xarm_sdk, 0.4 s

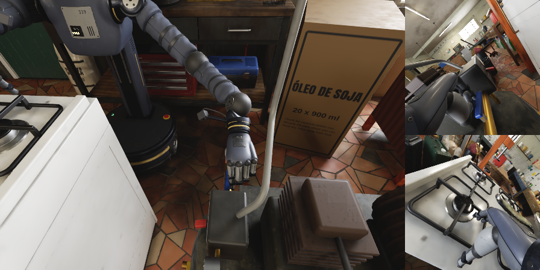R 610 24 917, 0 0 -100, 100 0 0, 96, tips 15 -12 123, 21 106 124, 4 106 125, -13 107 122, -28 104 102. L 673 619 720, 47 2 -88, -88 -4 -47, 0, tips 21 -44 80, 17 -50 125, 6 -44 74, -10 -40 66, -22 -38 60. Camera 970 587 1229, -68 -10 -73, -10 99 -4
right.set_servo_cartesian([610.2, 24.2, 917.3, -180.0, 0.2, 90.0])
right.set_gripper_position(850)
right.move_thumb(15.1, -12.0, 123.1)
right.move_index(21.1, 105.6, 124.2)
right.move_middle(3.9, 106.3, 125.3)
right.move_ring(-12.6, 106.7, 121.6)
right.move_little(-28.1, 104.4, 102.2)
left.set_servo_cartesian([673.1, 619.3, 720.2, -151.7, 0.1, -87.6])
left.set_gripper_position(0)
left.move_thumb(20.7, -43.6, 80.4)
left.move_index(16.7, -50.4, 125.3)
left.move_middle(5.9, -43.6, 74.2)
left.move_ring(-10.4, -39.9, 66.5)
left.move_little(-22.4, -38.3, 59.7)

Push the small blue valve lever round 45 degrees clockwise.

right.set_servo_cartesian([610.3, 20.8, 917.3, -180.0, 0.0, 89.9])
left.set_servo_cartesian([678.1, 609.0, 720.0, -151.9, 0.1, -88.9])
left.move_thumb(20.7, -43.7, 80.1)
left.move_index(16.7, -46.6, 124.4)
left.move_middle(6.3, -43.3, 74.2)
left.move_ring(-10.4, -39.9, 66.4)
left.move_little(-22.3, -38.3, 59.6)
